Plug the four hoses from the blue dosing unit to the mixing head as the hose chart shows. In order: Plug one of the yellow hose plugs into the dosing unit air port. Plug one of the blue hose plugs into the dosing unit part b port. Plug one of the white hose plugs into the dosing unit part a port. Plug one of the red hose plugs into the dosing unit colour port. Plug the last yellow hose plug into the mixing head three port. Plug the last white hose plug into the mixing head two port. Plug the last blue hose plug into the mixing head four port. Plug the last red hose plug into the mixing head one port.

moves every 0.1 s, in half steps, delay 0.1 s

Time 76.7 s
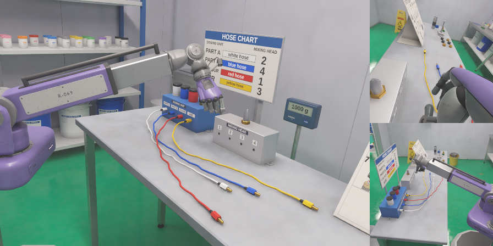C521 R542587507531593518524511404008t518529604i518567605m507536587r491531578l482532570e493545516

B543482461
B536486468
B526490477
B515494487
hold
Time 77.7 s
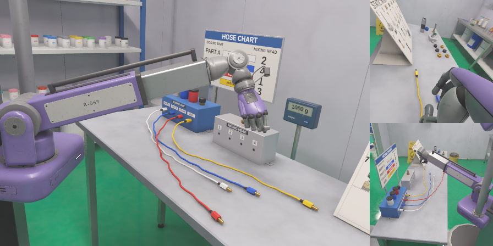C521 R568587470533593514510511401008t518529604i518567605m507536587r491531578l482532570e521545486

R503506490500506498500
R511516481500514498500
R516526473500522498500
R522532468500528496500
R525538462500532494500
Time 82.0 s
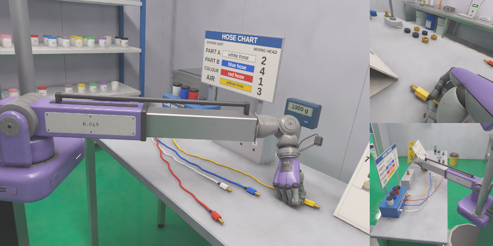C521 R594629437541590485448510415000t518537604i519556603m507535585r491531577l482532568e560583468

Rm500498496r500499496l501499496
Rm500499496r500499496
Rt500507497m500499496r500499496l501499496
Rm500499496r500499496l501500496
R498494500i501493496m500499496r500499496
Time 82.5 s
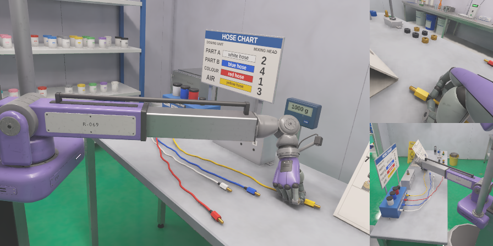C521 R594629437541590485448510415000t518538604i519556603m507533579r492529572l484530562e560583468

R498484500500498500500m500499496r500499496l500500498
R496474502500496500500m500499496r500499496l500500498
R494466502500494500500
R492454505500492500500m500500497r500500497l500501499
R491438507500488502500
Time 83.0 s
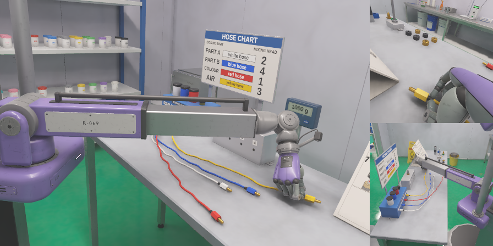C521 R594625437542590486450510414000t517538604i519556603m507532573r492528567l484530557e559579469

R477432520500482502500
R461436537502472502500m500501498r500501498
R446454552502466500500
R437476563500462500500
R433492569500462502500r500500497
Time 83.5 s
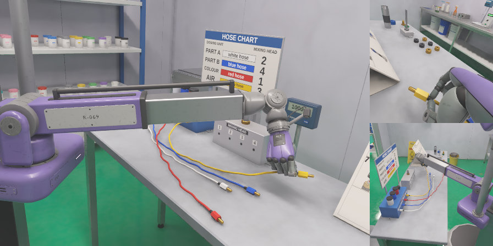C521 R587610445542590495468510406000t517538604i519556603m507532570r492528565l483531556e546566473

R431500570500462502500
R431502570502462502500
R431502570502462502500
R431500570500462504500
R431500570500462504500
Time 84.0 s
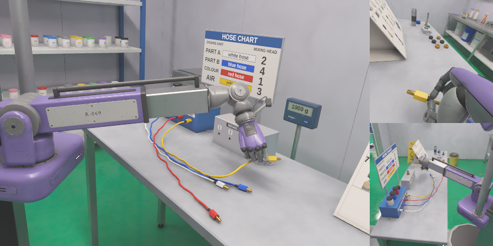C521 R569610464540591510501510401000t517538604i519555603m507533570r492528564l483531556e521566483

R431500570502462502500
R431500570502462502500
R435502567500462502500
R439506567500462502500
R453512562500464502500
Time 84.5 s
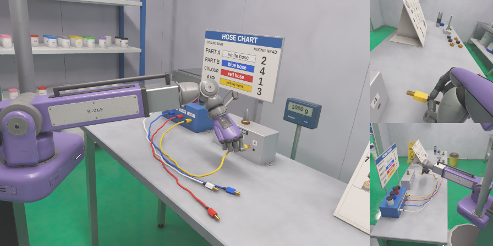C521 R552611483533592522535510407000t516538604i519555603m507533570r492528564l483531556e498567491

R472520552500468504500
R491526539500476502500
R504528526502482502500
R507522513502488502500
R504510504
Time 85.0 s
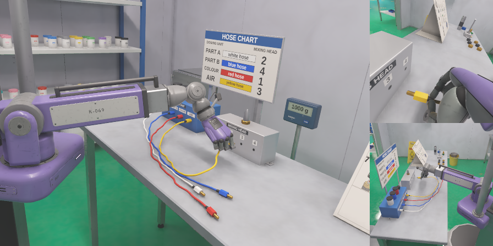C521 R545616496524593529557510419000t516538604i519555603m507533570r492528564l483531556e490571495

hold
hold
hold
R500498498
R502498496
hold
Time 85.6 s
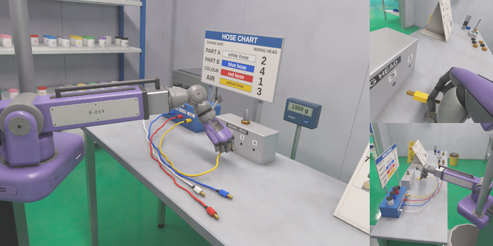C521 R546618497523593530559511420000t516538604i519555603m507533570r492528564l483531556e491572495

hold
hold
R504498504500506498500
R509498509502510498500
R511498513502512498500
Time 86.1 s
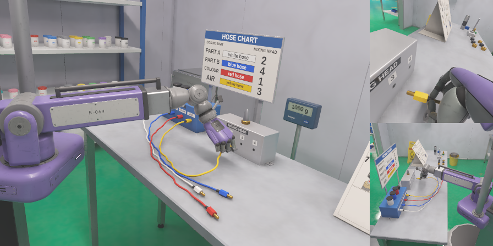C521 R547618498525592529557511419000t516538604i519555603m507533570r492528564l483531556e492572495

R509498513502512498500
R509498513502512498500
R511498511502510498500
R511498509500508498500
R509500507
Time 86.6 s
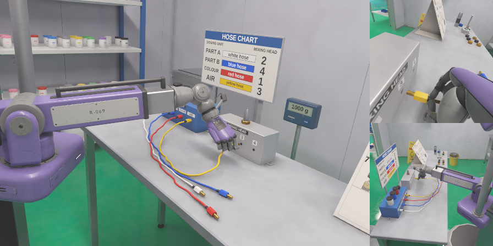C521 R551618501529591528549511413000t516538604i519555603m507533570r492528564l483531556e495573501

R506500506
R506498504
R506498504
R506498504
R506498504
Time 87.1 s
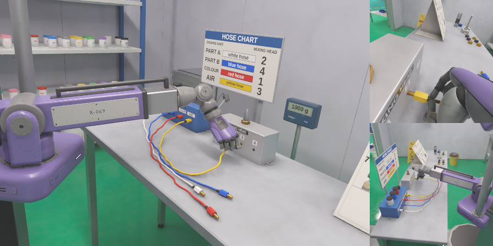C521 R553618503530592527548511413000t516538604i519555603m507533570r492528564l483531556e498573503

R506498504
R504498504
hold
hold
hold
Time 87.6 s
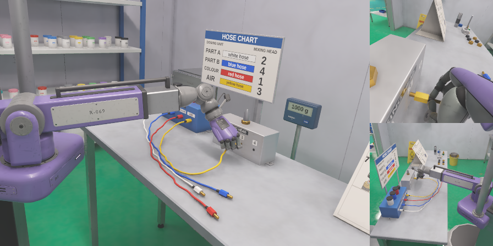C521 R554618503530591527548511413000t515538604i519555603m507533570r492528564l483531556e499573504

R506498504
R511498507
R513498511
R513500511
R515500513
R517500513
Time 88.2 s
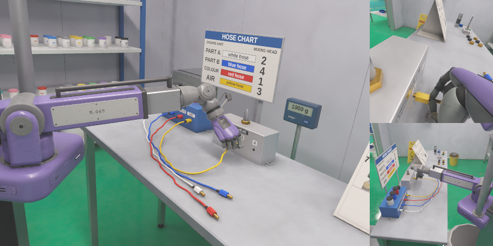C521 R555618505530591527548511413000t514539603i519555603m507533570r492528564l483531556e501573505

R519498515
R519500517
R517500515
hold
hold
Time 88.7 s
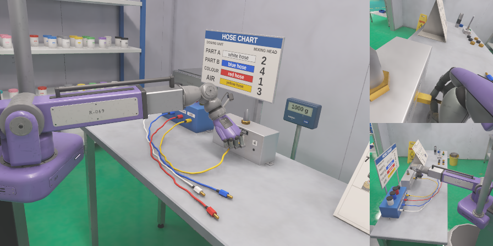C521 R557618506530591527547511413000t512539603i519556603m507533570r492528564l483531556e503573506

R511500509
R502500504
R494500496
R491500493
R491500493
R493498492t503504498i501495497
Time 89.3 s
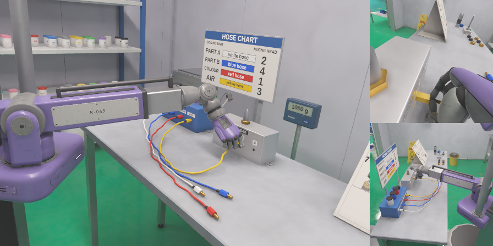C521 R556618506530591528548511413000t515538604i519556603m507533570r492528564l483531556e501573506

Rt503505497i501495497
Rt502506497i501494497
Rt502507496
Ri502494496
Rt502506496i501495497m500500502r499501500l500500502
Rt501501499i499502500m500501507r499500503
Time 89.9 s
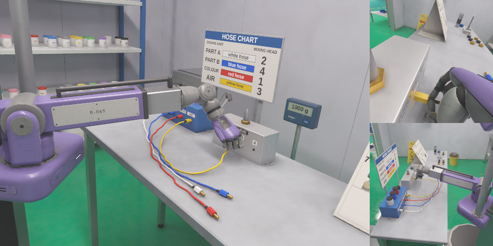C521 R555618505529592527548511413000t517537605i520554603m507533570r492528564l483531556e501573505

Rt501495499i498509502m499503514r499501507l500500509
Rt500492499i498511502m499503511r500500509l499501512
R498498498t500491500i498511502m500501505r500501505
Rt500495500i499505501m500501503r500501503
Rt500499500m500501503r500501503l500501504
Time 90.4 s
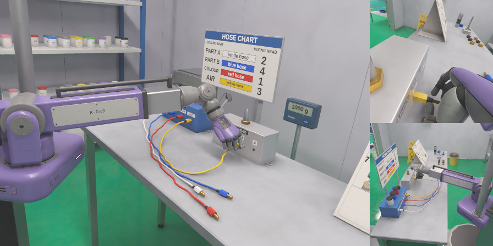C521 R555618505530592527548511413005t517530604i518564605m506535582r492529574l482531567e500573505

Rl501501502
R496488496m500501503r500501502l501501502
R494470494r499501502
R487452487500504500500
R478440476500512500500l500500501
